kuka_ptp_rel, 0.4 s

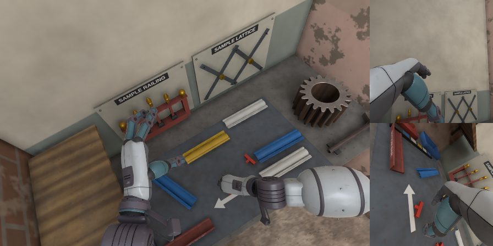R joints 55 43 -80 116 20 -53 16, 561 -38 66, 32 -19 -93, 51 86 0, 43, tips 21 15 153, 22 101 155, 9 54 93. L joints 28 16 0 140 26 -67 40, 613 138 526, 62 -57 -54, -75 -23 -62, 119, tips 21 14 152, 30 -130 154, 6 -130 154. Torso joints 554. Camera 333 84 1017, 52 -1 -85, -28 -95 -16

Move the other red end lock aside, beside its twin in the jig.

R: PTP_REL {A1 -3.94, A2 -2.41, A3 -3.20, A4 0.28, A5 -16.22, A6 -0.30, A7 -1.55}
L: PTP_REL {A1 0.00, A2 0.01, A3 0.01, A4 -0.07, A5 0.02, A6 0.04, A7 -0.02}
